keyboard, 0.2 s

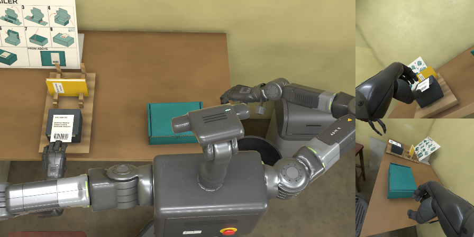R 273 1467 862, -17 98 -11, -88 -11 47, 32, tips 15 23 124, 21 70 125, 4 70 125, -12 71 122, -27 73 109. L -323 1481 688, -1 64 77, 1 77 -64, 23, tips 15 -28 124, 21 -66 125, 4 -66 125, -13 -67 122, -28 -68 109. Base. Camera 2420, 5 87 49, 100 -5 0

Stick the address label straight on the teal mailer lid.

L> a11 f17 w10 i7 x1
